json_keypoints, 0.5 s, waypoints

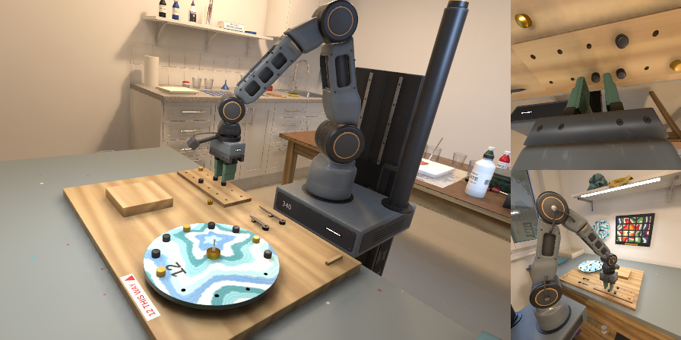R 333 -168 65, 0 0 -100, 0 -100 0, 26. Base. Camera 858 517 393, -64 -69 -33, -75 65 12
{"arm": {"points": [333.1, -168.0, 184.5, 332.5, -145.5, 64.5, 332.6, -191.2, 64.6]}, "base": [0.0, 0.0, 0.000]}

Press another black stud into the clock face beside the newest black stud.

{"arm": {"points": [332.9, -167.6, 169.6, 332.8, -145.4, 49.5, 332.4, -191.1, 49.8]}, "base": [-0.1, 0.0, -0.001]}
